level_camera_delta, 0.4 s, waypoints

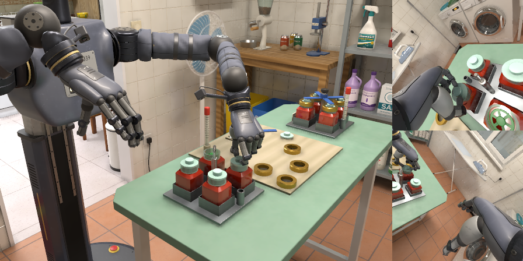R -166 270 625, 0 100 0, 96 0 -28, 96, tips 15 -12 123, 21 106 124, 4 106 125, -13 107 122, -28 104 102. L 113 455 856, 0 100 0, -24 0 97, 17, tips 17 -24 107, 17 -67 108, 6 -44 63, -10 -43 56, -22 -41 51. Base. Camera 557, 0 39 92, 100 1 0

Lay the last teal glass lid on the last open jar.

R500500500 L500494500500500500502t500501499i500497499m500501510r500502507l500501506 B500500500
